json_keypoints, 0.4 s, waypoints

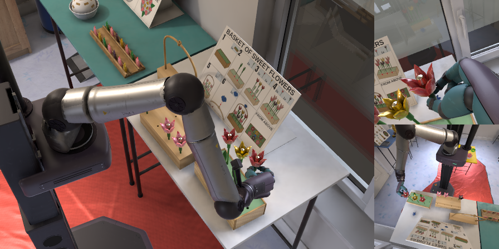R 546 -226 1017, 28 77 -58, 94 -34 0, 1, tips 15 35 125, 16 58 126, 6 44 71, -10 41 62, -21 40 56. Base. Camera 10 -904 2284, 26 57 -78, 91 -41 0
{"arm": {"points": [512.6, -318.1, 1086.1, 535.9, -222.2, 1017.1, 555.7, -229.3, 1017.1], "thumb": [15.3, 34.7, 124.7], "index": [15.8, 57.7, 125.9], "middle": [6.1, 43.6, 70.9], "ring": [-9.5, 40.8, 62.3], "little": [-21.1, 40.0, 56.3]}, "base": [0.0, 0.0, 0.000]}

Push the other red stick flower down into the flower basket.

{"arm": {"points": [512.6, -318.4, 1083.4, 536.3, -222.7, 1014.3, 555.3, -229.5, 1014.3], "thumb": [14.3, 38.7, 123.7], "index": [16.0, 54.0, 124.8], "middle": [6.0, 43.3, 71.3], "ring": [-9.7, 41.0, 63.1], "little": [-20.9, 40.1, 56.2]}, "base": [-0.1, 0.0, 0.000]}
